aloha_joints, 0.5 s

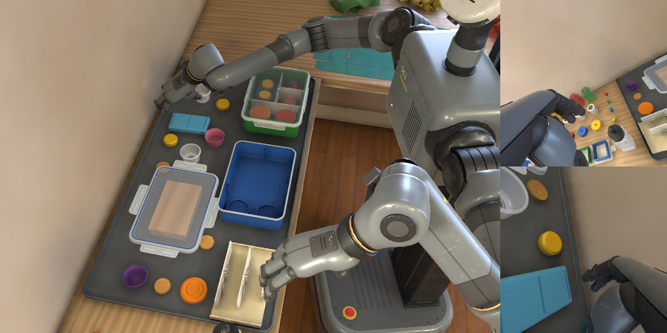R joints 37 50 -39 90 31 -70 13, 674 -328 64, 0 -44 -90, 95 28 -14, 96, tips 17 -13 122, 29 106 123, 6 102 124, -13 40 67. L joints -4 81 47 124 88 -98 27, 432 423 393, 0 0 -100, -100 0 0, 96, tips 17 13 122, 29 -106 123, 6 -107 125, -18 -107 121. Torso joints 624. Camera 549 785 1126, -5 -63 -78, -100 7 0
[-0.066, 1.421, 0.814, 2.164, 1.542, -1.710, 0.473, 1.00, 0.017, 0.013, 0.122, 0.029, -0.106, 0.123, 0.006, -0.107, 0.125, -0.018, -0.107, 0.121, 0.649, 0.868, -0.680, 1.562, 0.538, -1.221, 0.220, 1.00, 0.017, -0.013, 0.122, 0.029, 0.106, 0.123, 0.006, 0.102, 0.124, -0.013, 0.040, 0.067, 0.624]

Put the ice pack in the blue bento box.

[-0.066, 1.421, 0.814, 2.165, 1.543, -1.711, 0.474, 1.00, 0.017, 0.013, 0.122, 0.029, -0.106, 0.123, 0.006, -0.107, 0.125, -0.018, -0.107, 0.121, 0.629, 0.933, -0.618, 1.607, 0.811, -1.149, -0.062, 1.00, 0.017, -0.009, 0.123, 0.029, 0.103, 0.125, 0.006, 0.104, 0.125, -0.013, 0.040, 0.067, 0.624]
